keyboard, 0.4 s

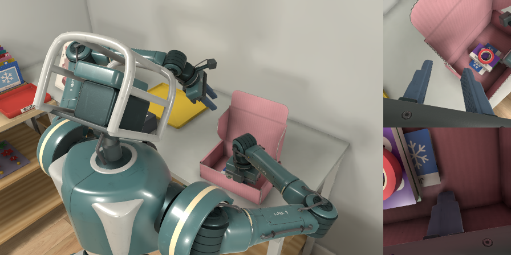R 159 867 798, 4 100 5, 83 -1 -56, 0. L 60 598 949, 57 79 21, -7 31 -95, 40. Base. Camera 882, -1 60 80, 100 2 0

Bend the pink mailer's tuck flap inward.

L> d76 r34 w36 i7 e17 j10 z4
